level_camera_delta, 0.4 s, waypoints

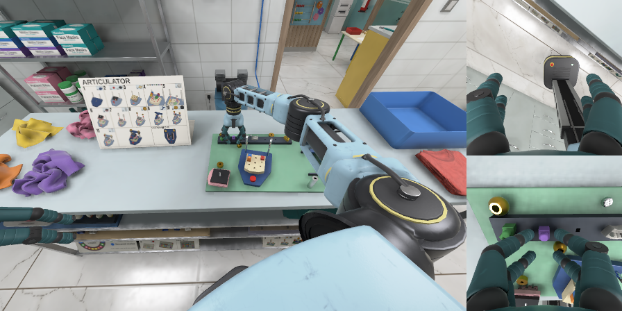R 2 531 547, 0 99 -14, 100 0 -1, 27, tips 18 -21 131, 19 21 131, -19 21 131, -19 -21 131. L -343 299 51, 0 100 0, 84 0 55, 112, tips 19 66 131, 19 -66 131, -19 -66 131, -19 66 131. Base. Head -33 50. Camera 573, 0 76 64, 100 0 0

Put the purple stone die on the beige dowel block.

R500500500500500500491t500504500i500495500m500495500r500506500 L500500500 B500500500
